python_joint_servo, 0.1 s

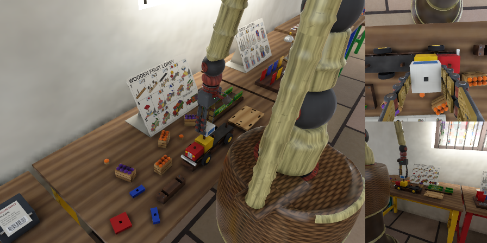R joints 2 7 44 114 0 14 -19, 410 -13 176, 0 0 -100, -28 96 0, 57. Torso joints 384. Base. Camera -237 570 871, 64 -46 -62, -55 -83 4
arm.servo_j([0.037, 0.125, 0.769, 1.989, 0.005, 0.251, -0.327])
arm.gripper.move(0.057)
torso.move(0.384)
base.move(0.000, 0.000, 0.000)

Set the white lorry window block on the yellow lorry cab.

arm.servo_j([0.035, 0.138, 0.777, 1.980, 0.005, 0.240, -0.325])
arm.gripper.move(0.047)
